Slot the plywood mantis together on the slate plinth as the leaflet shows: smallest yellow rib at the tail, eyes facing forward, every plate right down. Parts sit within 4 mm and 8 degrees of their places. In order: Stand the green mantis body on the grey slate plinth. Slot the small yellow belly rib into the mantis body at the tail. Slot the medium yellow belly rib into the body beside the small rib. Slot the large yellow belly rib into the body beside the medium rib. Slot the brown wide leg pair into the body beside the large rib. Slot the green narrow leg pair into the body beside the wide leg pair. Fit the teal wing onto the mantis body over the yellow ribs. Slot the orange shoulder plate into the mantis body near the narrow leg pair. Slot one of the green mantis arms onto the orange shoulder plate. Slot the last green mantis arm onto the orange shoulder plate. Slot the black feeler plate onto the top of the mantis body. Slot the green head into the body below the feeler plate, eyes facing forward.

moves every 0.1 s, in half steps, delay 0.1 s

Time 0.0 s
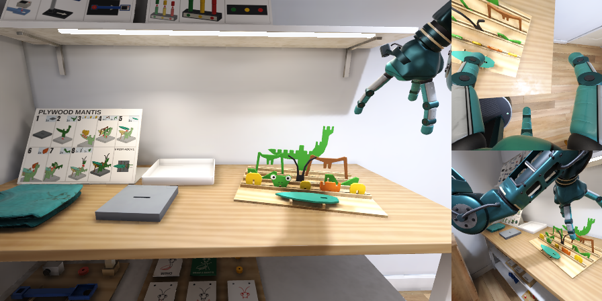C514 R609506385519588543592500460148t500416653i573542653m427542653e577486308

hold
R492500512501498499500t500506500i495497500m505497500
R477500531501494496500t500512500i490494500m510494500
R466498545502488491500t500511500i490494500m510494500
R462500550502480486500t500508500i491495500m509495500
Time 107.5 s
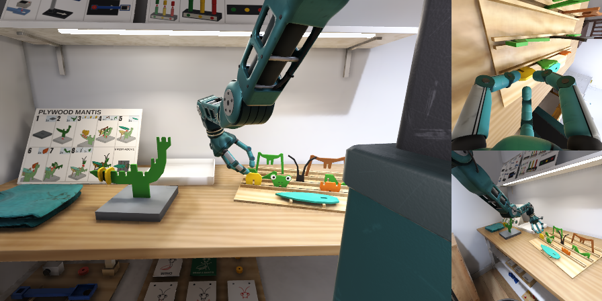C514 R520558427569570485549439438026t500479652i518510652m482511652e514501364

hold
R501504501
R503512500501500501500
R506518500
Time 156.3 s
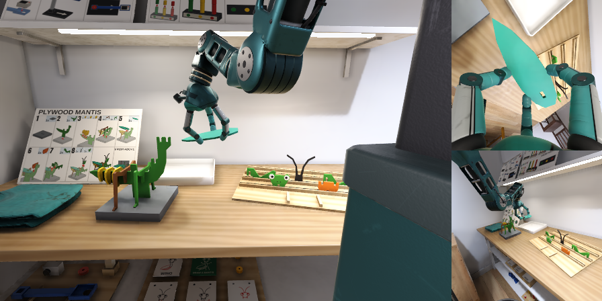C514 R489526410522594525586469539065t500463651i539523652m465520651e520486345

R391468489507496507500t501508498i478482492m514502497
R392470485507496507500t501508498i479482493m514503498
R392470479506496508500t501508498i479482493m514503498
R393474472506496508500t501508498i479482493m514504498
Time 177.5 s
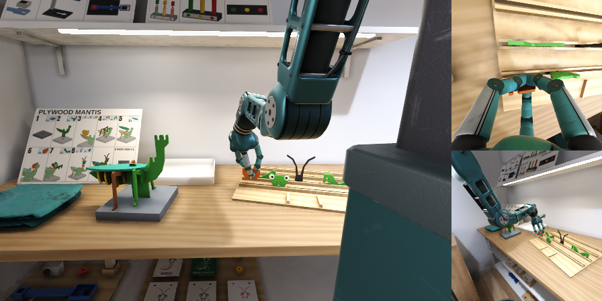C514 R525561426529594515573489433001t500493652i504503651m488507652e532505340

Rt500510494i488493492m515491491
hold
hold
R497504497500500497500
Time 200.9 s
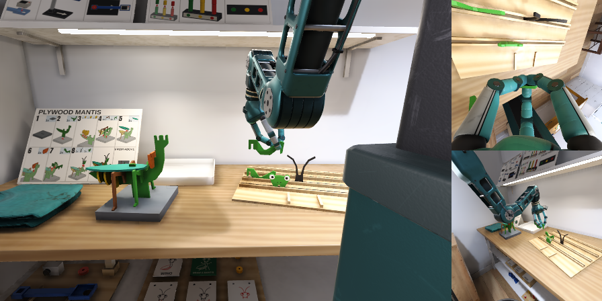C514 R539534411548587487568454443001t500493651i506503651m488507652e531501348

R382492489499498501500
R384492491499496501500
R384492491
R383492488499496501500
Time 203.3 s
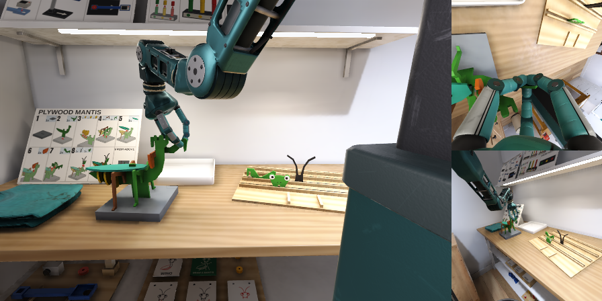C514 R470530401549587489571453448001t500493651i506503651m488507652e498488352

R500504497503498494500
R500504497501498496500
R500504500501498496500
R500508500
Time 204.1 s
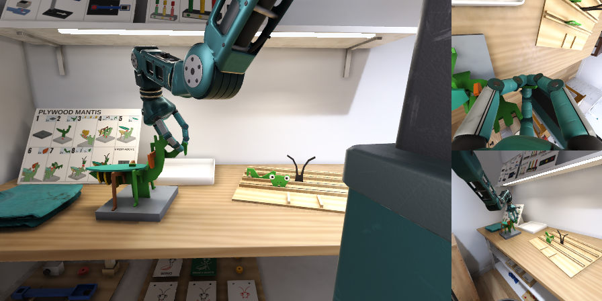C514 R470534401553584491570451448001t500493651i506503651m488507652e497488351

R500510500
R501508499
R501508499
R503510500501500501500
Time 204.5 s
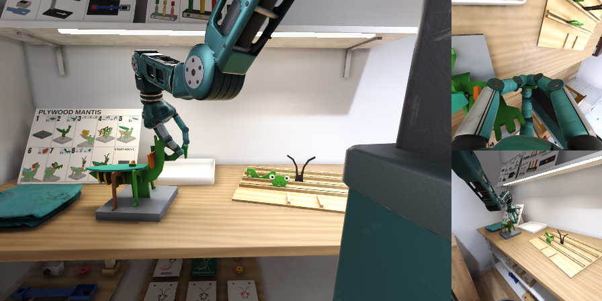C514 R470536401553584491570451448001t500493651i506503651m488507652e497489350

R504510498502500504500
R506510497
R504510498
R504512498501500501500
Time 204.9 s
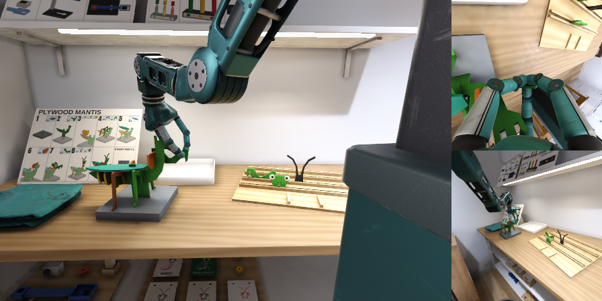C514 R471538401551585492571452448001t500493651i506503651m488507652e499490349

R504512498503500503500
R504512498502500504500
R504510498502500504500
R503506497
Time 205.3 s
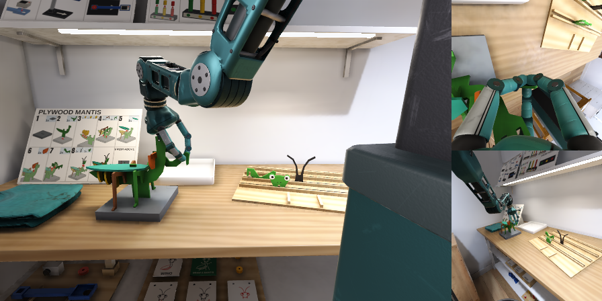C514 R471540400549587493572454447001t500493651i506503651m488507652e500492348

hold
hold
hold
Rt500512492i483490487m520489487
Rt500503497i493496494m511494494
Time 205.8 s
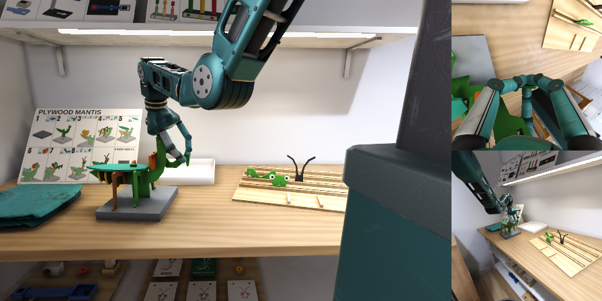C514 R472541400549587493572455447001t500493651i506503651m488507652e501493347

Rt500493501i505503500m501499499
Rt500490501i509505501m497502500
Rt500491502i510506502
Rt500494501i508505502
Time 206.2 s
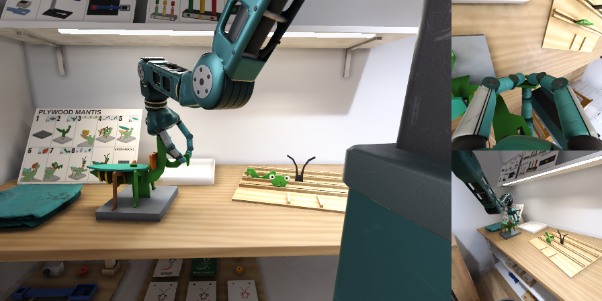C514 R472541400549587493572455447013t500485652i511507652m486508652e501493347

Rt500498500i503502500
Ri499500500
R499496499t500501500
R497492494
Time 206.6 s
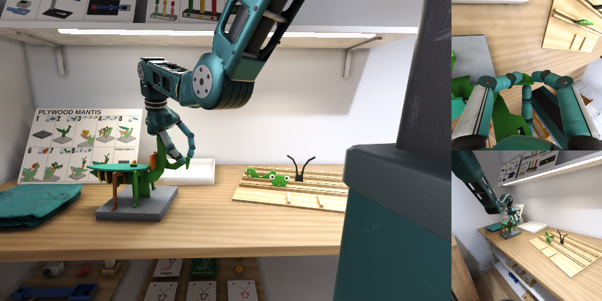C514 R472541400549587493572455447019t500482652i516509653m485509652e501493347

R494484489
R491476483
R491468483t500496500i503502500m497502500
R492464485
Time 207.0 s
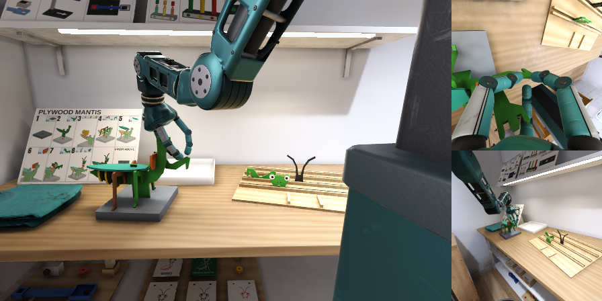C514 R470537398549587493572455447018t500483652i515509653m485509652e500493347

R503468497496500502500
R516480518493498505500
R537498540490496507500
R556514554486494512500
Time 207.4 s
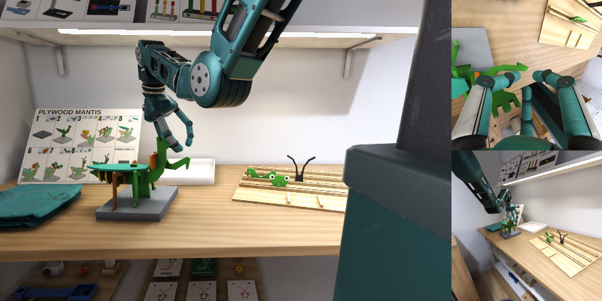C514 R471532399547588491574456449025t500479652i518510653m482510652e500492348

R571524565485496516500
R578530569487496520500
R583536566491498524500
R588538564494500527500
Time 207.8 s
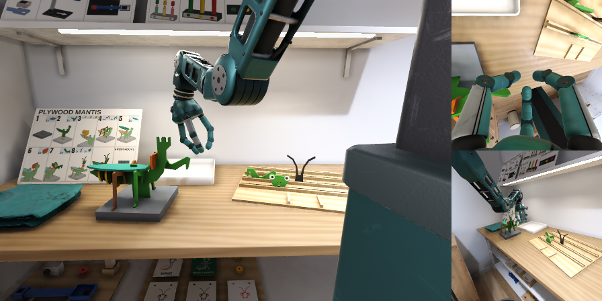C514 R486537411536592484581460456025t500479652i518510653m482510652e509491356

R592536560496502528500
R593534556498506531500
R597532551503508532500
R600530548507510531500
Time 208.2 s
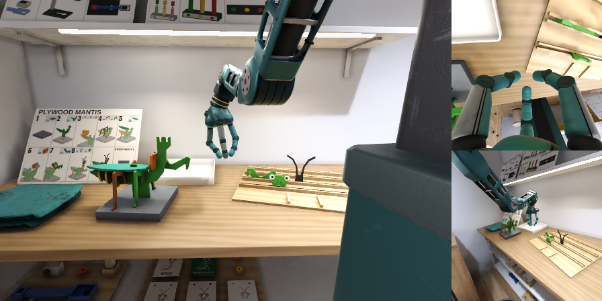C514 R504545423516597481586477454025t500479652i518510653m482510652e523491362

R602526545511514532500
R604524541513518531500
R606524535515520528500
R605522531518520525500
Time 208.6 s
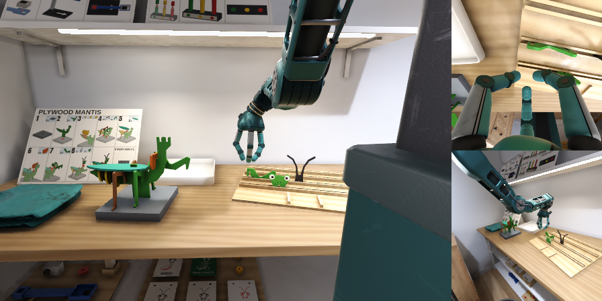C514 R525550432492599488583500445025t500479652i518510653m482510652e538491364

R597524524518520522500
R586526519516520518500
R564528513513516512500
R543530507510512507500
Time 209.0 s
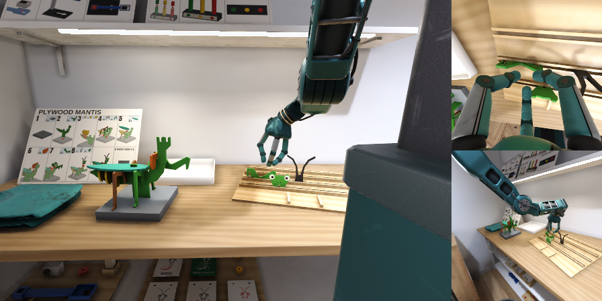C514 R544555437477597502573519434025t500479652i518510653m482510652e551491362

R521524503506506503500
R507514501
hold
hold
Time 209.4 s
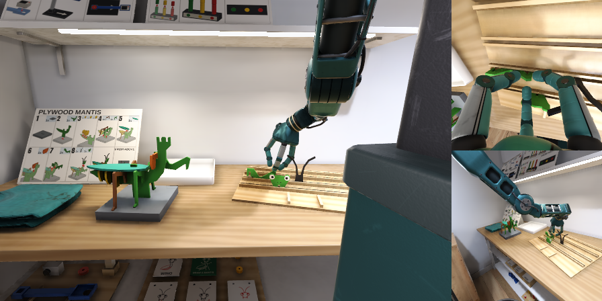C514 R548559438474596506570523432025t500479652i518510653m482510652e555490362

hold
R496510499
R493520499
R493526499
R496524502
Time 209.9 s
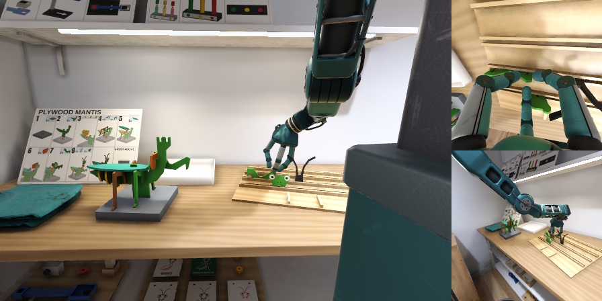C514 R547561438475597506570523432025t500479652i518510653m482510652e554489363

R497518500
R497510500
R499506499
hold
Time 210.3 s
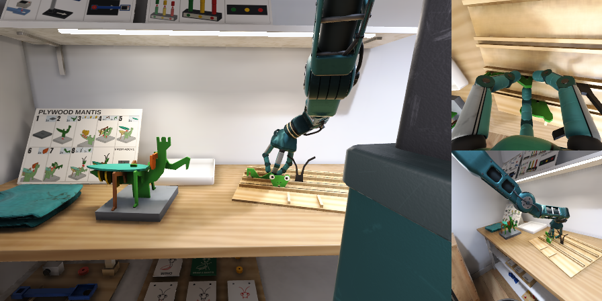C514 R546565438475597506570523432025t500479652i518510653m482510652e555488365

hold
Rt500503500i497498500m502499500
Rt500505500i495497500m504498500
Rt500505500m504498500
Rt500505500i495497500m504498500
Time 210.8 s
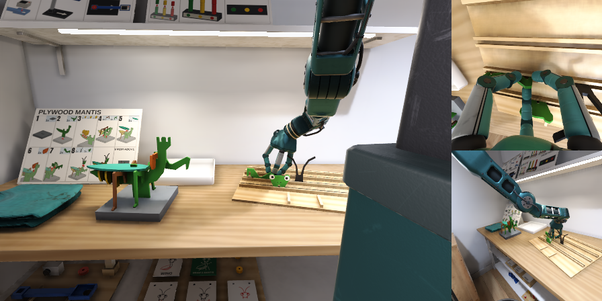C514 R546565438475597506570523433021t500481652i516509653m483510652e555488365

Rt500505500i495497500m504498500
Rt500505500i495497500m504497500
Rt500505500i495497500m505497500
Rt500503500i499499499m500500499
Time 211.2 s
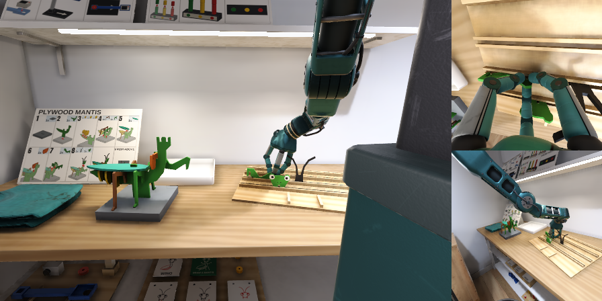C514 R546565438475597506570523433010t500488653i510506653m487507653e555488365

Rt500506497i491495495m509495495
Rt500511493i484491489m517490489
R500498500t500515490i479488485m523487485
R500494500t500513492i481489486
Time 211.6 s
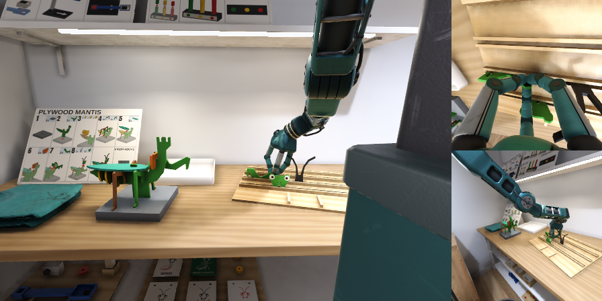C514 R546565438475597506570523433003t500492651i507504652m488507653e555488365

R500490500m523487485
R500484500t500513493
R500480500
R500474500
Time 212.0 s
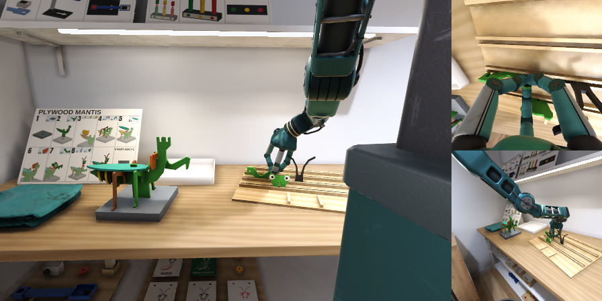C514 R546563438475597506570523433002t500493650i506503651m488507652e554489364

R500472500
R500480500
R499492499497500500500
hold
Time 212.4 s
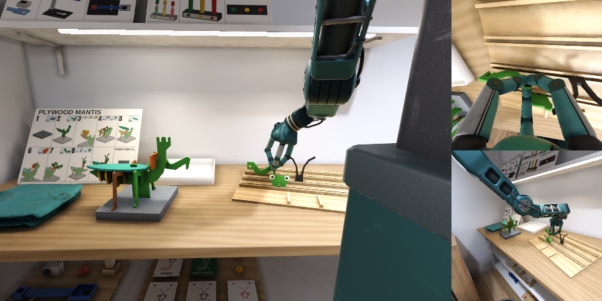C514 R546559438475597506570523433002t500493651i506503651m488507652e554491362

hold
R500500500
R500490500e500488500
R500474500e500472500
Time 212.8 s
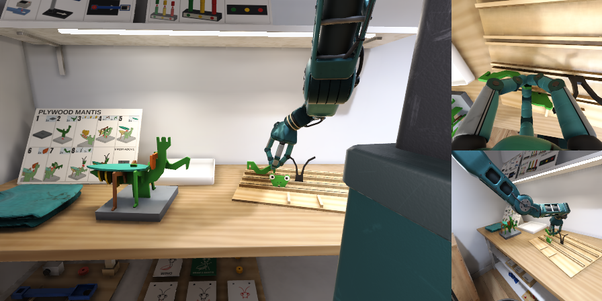C514 R546558438475597505570522432002t500493651i506503651m488507652e554490362

R500456500e500460497
R500448500e500458497
R500450500e500460497
R500456500e500460497
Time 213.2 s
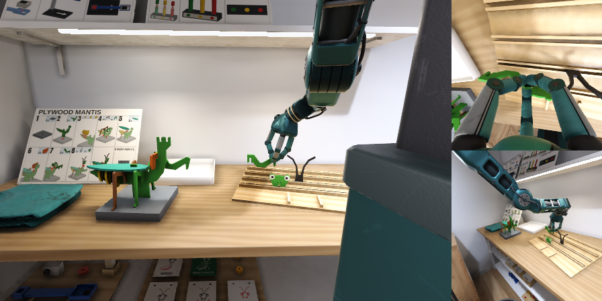C514 R546550438475597505570522432002t500493651i506503651m488507652e554484362

R500466500e500458500
R500482500e501464501
hold
hold
